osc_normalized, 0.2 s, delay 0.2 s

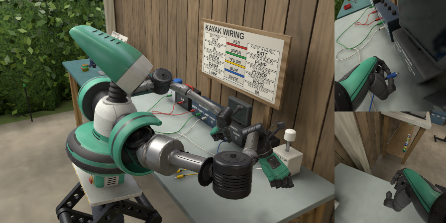R 514 -361 120, 38 19 -90, -1 -98 -20, 12, tips 17 28 106, 17 67 107, 6 43 74, -10 40 66, -21 39 60. L 618 63 33, 34 -18 -92, 0 -98 19, 2, tips 19 -34 106, 18 -57 108, 6 -45 62, -10 -43 55, -22 -42 50. Base. Camera -255 -940 805, 43 80 -42, 88 -48 -1

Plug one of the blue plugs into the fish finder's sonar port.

[0.000, 0.000, 0.000, 0.000, 0.000, 0.000, 0.74, 0.000, 0.000, 0.000, 0.000, 0.000, 0.000, 0.000, 0.000, 0.000, 0.000, 0.000, 0.000, 0.000, 0.000, 0.000, 0.060, -0.003, -0.004, 0.000, 0.004, 0.007, 1.00, -0.003, 0.001, 0.000, 0.000, -0.003, 0.002, 0.000, 0.000, 0.000, 0.000, 0.000, 0.000, 0.001, 0.000, 0.007, 0.000, 0.000, 0.000]
